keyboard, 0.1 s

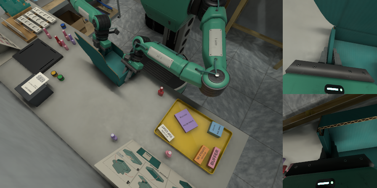R -243 733 636, -20 96 -20, 70 0 -71, 8. L -95 725 471, -45 78 -44, -71 -1 71, 16. Base. Camera 752, -1 89 46, 100 1 0

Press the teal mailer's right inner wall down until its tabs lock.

R> r1 w1 x8
